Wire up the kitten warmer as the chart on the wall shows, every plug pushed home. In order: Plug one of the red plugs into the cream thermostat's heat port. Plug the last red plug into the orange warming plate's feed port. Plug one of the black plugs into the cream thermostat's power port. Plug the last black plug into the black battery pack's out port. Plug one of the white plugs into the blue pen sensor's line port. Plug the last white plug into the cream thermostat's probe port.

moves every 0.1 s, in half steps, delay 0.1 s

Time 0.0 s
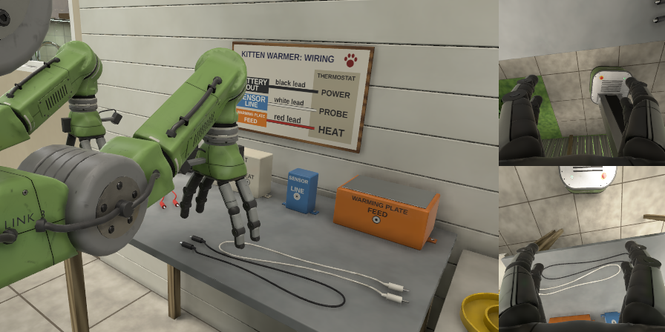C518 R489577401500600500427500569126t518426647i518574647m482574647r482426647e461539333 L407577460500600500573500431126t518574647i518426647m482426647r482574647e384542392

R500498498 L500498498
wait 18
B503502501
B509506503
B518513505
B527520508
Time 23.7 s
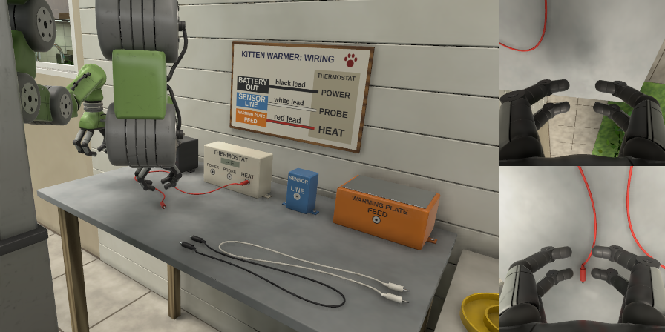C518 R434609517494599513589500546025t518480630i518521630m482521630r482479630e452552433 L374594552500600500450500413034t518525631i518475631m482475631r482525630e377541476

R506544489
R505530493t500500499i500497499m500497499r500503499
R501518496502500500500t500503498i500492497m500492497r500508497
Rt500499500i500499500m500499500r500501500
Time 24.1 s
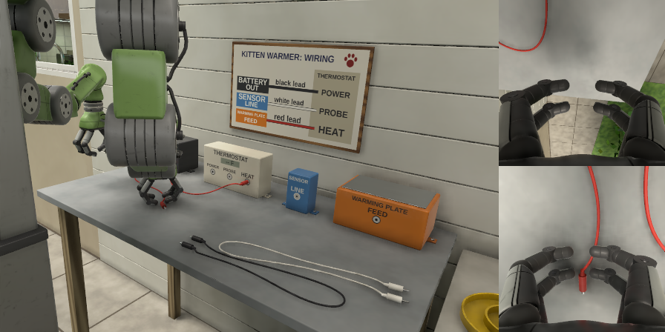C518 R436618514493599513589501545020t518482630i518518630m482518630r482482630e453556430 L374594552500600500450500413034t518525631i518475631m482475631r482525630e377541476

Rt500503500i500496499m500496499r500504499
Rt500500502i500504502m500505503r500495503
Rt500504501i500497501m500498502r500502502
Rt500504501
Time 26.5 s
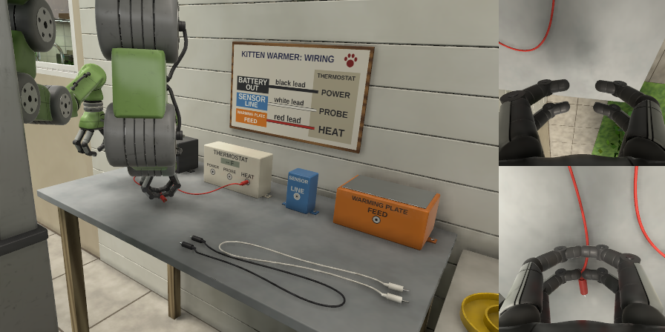C518 R435613515493599513589500545000t518495631i518505631m482507629r482491629e453554430 L374594552500600500450500413034t518525631i518475631m482475631r482525630e377541476

hold
hold
R507488497
R517476493500502500500
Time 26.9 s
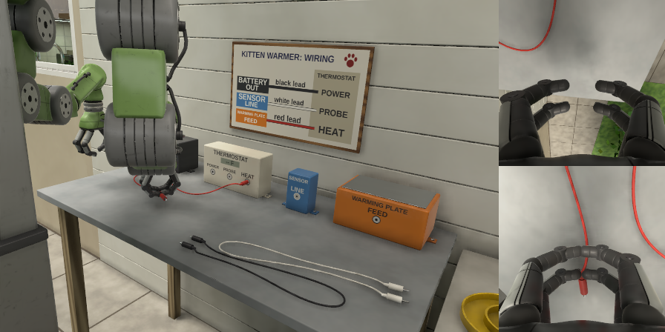C518 R436612514493599513589500545000t518495631i518505631m482507629r482491629e453554430 L374594553500600500450500413034t518525631i518475631m482475631r482525630e377541476

R534464485500510500500
R553456478500522500500
R571460468500544500500
R584470461498564498500
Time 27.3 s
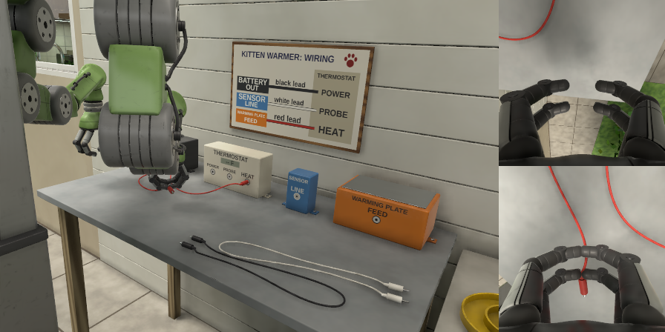C518 R444604511494599515594500534000t518495631i518505631m482507629r482491629e455553427 L374594552500600500450500413034t518525631i518475631m482475631r482525630e377541476

R593484456498580498500
R599494452498592498500
R600500448498598500500
R598498450498600500500
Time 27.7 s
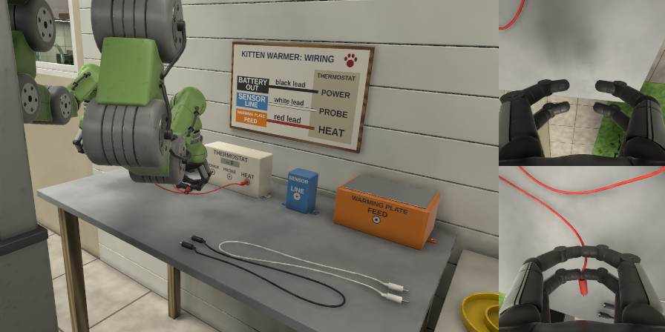C518 R465601502503599514597501474000t518495631i518505631m482507629r482491629e459554418 L374594552500600500450500413034t518525631i518475631m482475631r482525630e377541476

R600500450498598498500
R600500450498600498500
R600500450496600501500
R600498450498600500500
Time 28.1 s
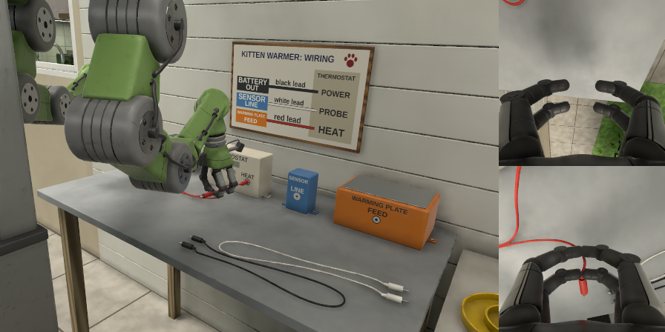C518 R486601492510599508555501416000t518495631i518505631m482507629r482491629e462556413 L374594552500600500450500413034t518525631i518475631m482475631r482525630e377541476

R602500450498598498500
R602500448498598498500
R600498446498600500500
R597498443498600500500
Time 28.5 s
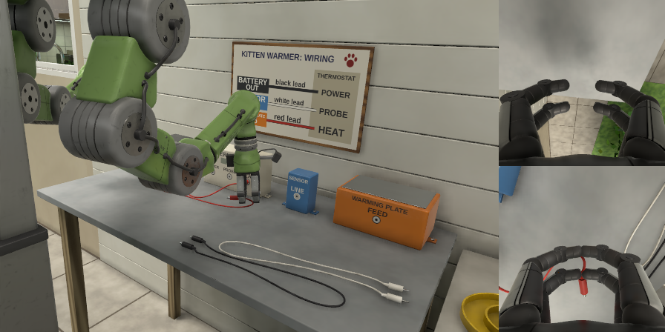C518 R507601481512599499485501401000t518495631i518505631m482507629r482492629e466557414 L374594552500600500450500413034t518525631i518475631m482475631r482525630e377541476

R597500441500598500500
R597500441500598498500
R597498443500598498500
R597498445500598500500
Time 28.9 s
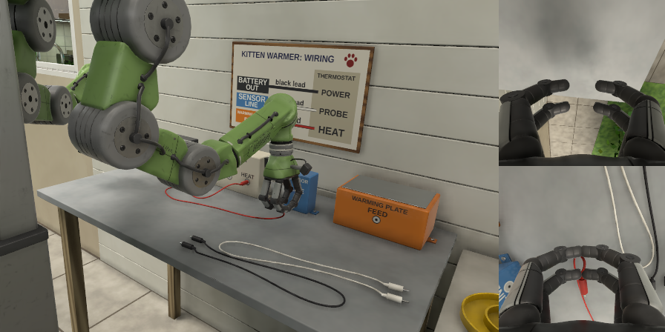C518 R528601469507599492423500436000t518495631i518505631m482507629r482492629e473557417 L374594552500600500450500413034t518525631i518475631m482475631r482525630e377541476

R597498445500598500500
R597498445500596498500
R595498445500596498500
R594498447500594498500
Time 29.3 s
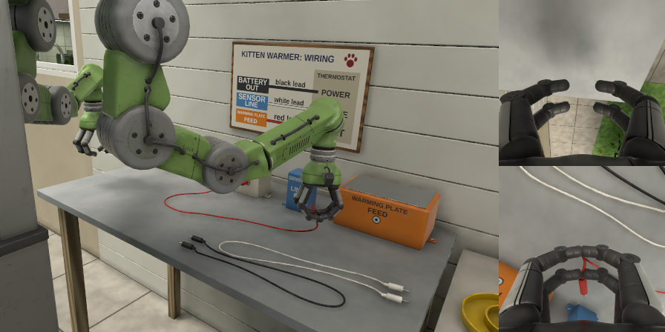C518 R549601457499599489400500504000t518495631i518505631m482507629r482492629e486556420 L374594552500600500450500413034t518525631i518475631m482475631r482525630e377541476

R588504459502584498500
R580510472502570498500
R567520497502550498500
R552526518500530498500
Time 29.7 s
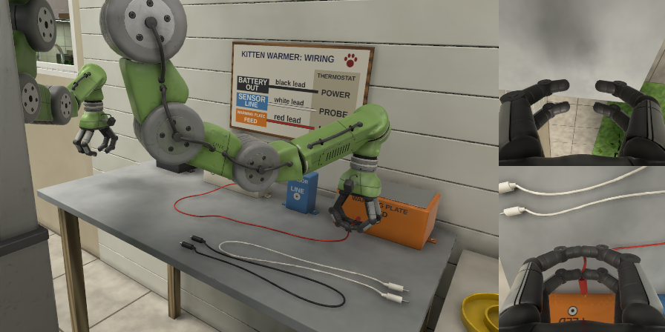C518 R567603449493599492419499559000t518495631i518505631m482507629r482492629e502554421 L374594552500600500450500413034t518525631i518475631m482475631r482525630e377541476

R539526531500514498500
R525522536
R515512528
R508504519
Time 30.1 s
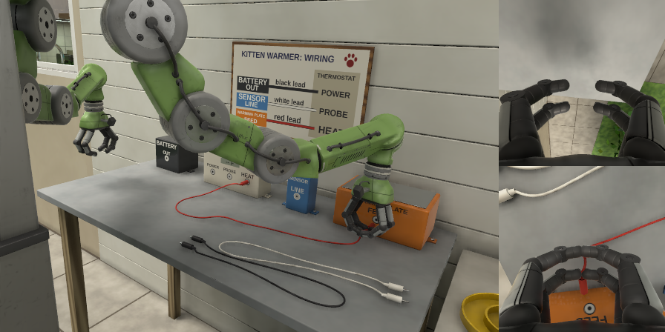C518 R575608455492599492426500567000t518495631i518505631m482507629r482492629e511551425 L374594552500600500450500413034t518525631i518475631m482475631r482525630e377541476

hold
R498498502502498498500
R498498500
hold
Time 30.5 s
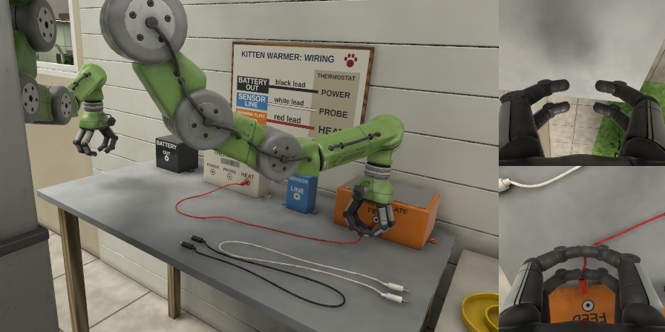C518 R576608457493599492425500566000t518495631i518505631m482507629r482492629e512550426 L374594552500600500450500413034t518525631i518475631m482475631r482525630e377541476

hold
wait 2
R496498501
hold
hold
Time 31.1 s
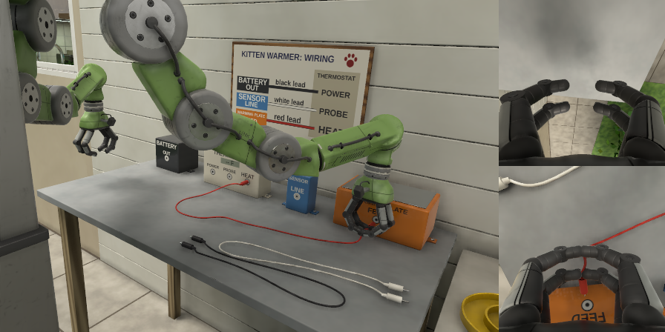C518 R576608457493599492425500566000t518495631i518505631m482507629r482492629e512550426 L374594552500600500450500413034t518525631i518475631m482475631r482525630e377541476

hold
R500500502
R506500509
R511498514502498500500
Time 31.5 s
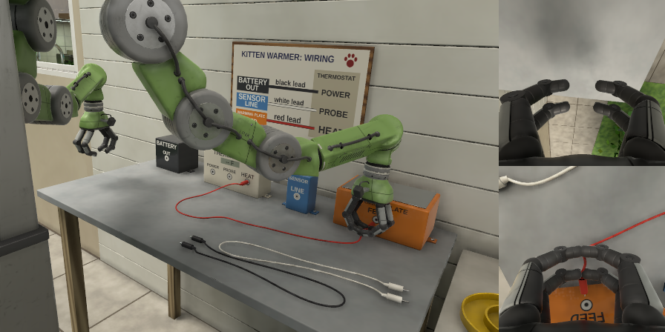C518 R576609458493599492425500566000t518495631i518505631m482507629r482492629e512550427 L374594552500600500450500413034t518525631i518475631m482475631r482525630e377541476

R511498516
R512498518
R511496516
R509496513
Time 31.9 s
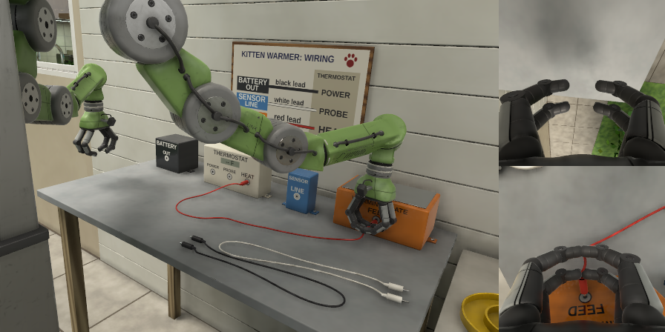C518 R579609462493599493424499566000t518495631i518505631m482507629r482492629e515547429 L374594552500600500450500413034t518525631i518475631m482475631r482525630e377541476

R506496509t500516487i500476481m500481486r500519487
R506496509t500514490i500479485m500484490r500516490
R506494511t500511492i500482488m500487493r500513493
R506494511t500509494i500486491m500491495r500509495
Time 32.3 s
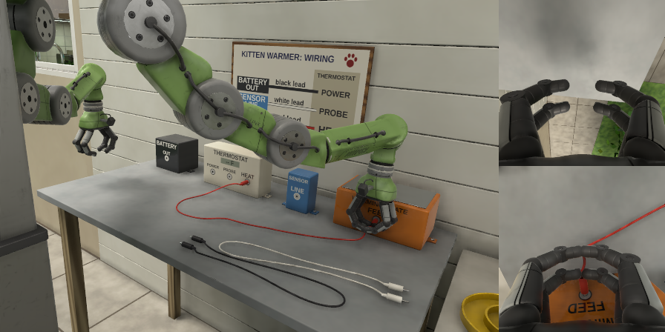C518 R580609463493600493425499566000t518495631i518505631m482507629r482491630e517545430 L374593552500600500450500413034t518525631i518475631m482475631r482525630e377541476

R509494513t500506496i500490494m500495497r500506497
R509492513t500507495i500489494m500494496r500507496
R509490513500498498500i500488493m500493496r500508495
Rt500508494i500487492m500492495r500509494
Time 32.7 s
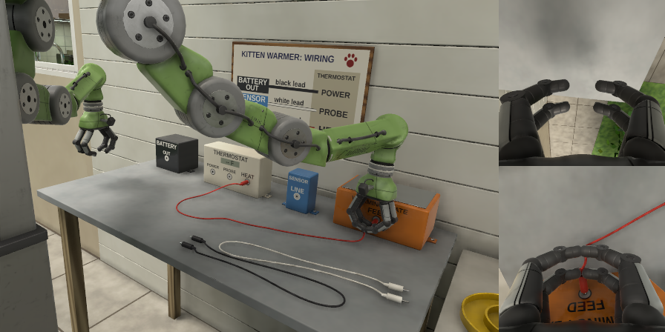C518 R580609463493599493425499566000t518494632i518505632m482508630r482491630e517544431 L374594552500600500450500413034t518525631i518475631m482475631r482525630e377541476

R509490513t500509494m500491494
R511490514i500486491m500490494r500510494
Rt500510493i500485490m500489493r500511493
R511490514i500484490r500512493
